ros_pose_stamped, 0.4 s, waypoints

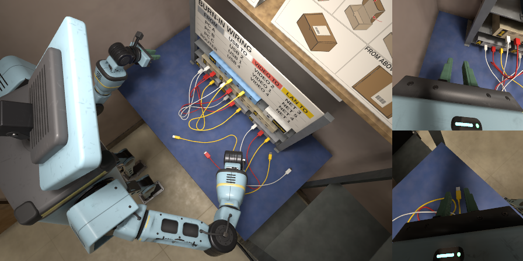R 370 -467 60, -34 -52 -78, -84 54 1, 30. L 513 243 185, 72 0 -70, -1 -100 -1, 24. Base. Camera 225 -379 1166, 19 21 -96, 76 -65 0
right_pose: {position: {x: 0.3705, y: -0.4674, z: 0.0600}, orientation: {x: 0.455, y: -0.828, z: 0.152, w: 0.291}}
right_gripper: {position: 0.0298}
left_pose: {position: {x: 0.5127, y: 0.2434, z: 0.1853}, orientation: {x: -0.921, y: 0.004, z: -0.389, w: 0.001}}
left_gripper: {position: 0.0238}
base: {forward: 0.0000, left: 0.0000, turn_left: 0.000}

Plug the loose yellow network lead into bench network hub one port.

right_pose: {position: {x: 0.3641, y: -0.4750, z: 0.0456}, orientation: {x: 0.444, y: -0.833, z: 0.150, w: 0.293}}
left_pose: {position: {x: 0.5128, y: 0.2438, z: 0.1849}, orientation: {x: -0.921, y: 0.003, z: -0.389, w: 0.001}}
base: {forward: 0.0000, left: -0.0001, turn_left: 0.000}
